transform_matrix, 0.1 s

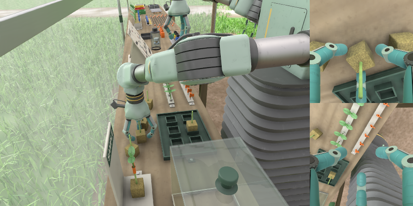R 351 -347 291, 0 0 -100, -100 -1 0, 54, tips 0 -35 146, 30 18 147, -30 18 147. L 565 7 35, 0 0 -100, 11 -99 0, 53, tips 0 35 146, 30 -17 146, -30 -18 146. Base. Camera 520 596 539, -3 -84 -54, -99 8 -7
right matrix: 0.014 -1.000 -0.002 0.351 -1.000 -0.014 0.003 -0.347 -0.003 0.002 -1.000 0.291; gripper: 0.054; thumb: 0.000 -0.035 0.146; index: 0.030 0.018 0.147; middle: -0.030 0.018 0.147
left matrix: 0.994 0.109 -0.001 0.565 0.109 -0.994 0.000 0.007 -0.001 0.000 -1.000 0.035; gripper: 0.053; thumb: 0.000 0.035 0.146; index: 0.030 -0.017 0.146; middle: -0.030 -0.018 0.146
base: 0.000 0.000 0.000

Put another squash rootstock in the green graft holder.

right index: 0.030 0.017 0.146; middle: -0.030 0.017 0.146
left matrix: 0.994 0.109 -0.001 0.565 0.109 -0.994 -0.001 0.007 -0.001 0.001 -1.000 0.036; gripper: 0.045; thumb: 0.000 0.027 0.146; index: 0.024 -0.014 0.146; middle: -0.024 -0.014 0.146
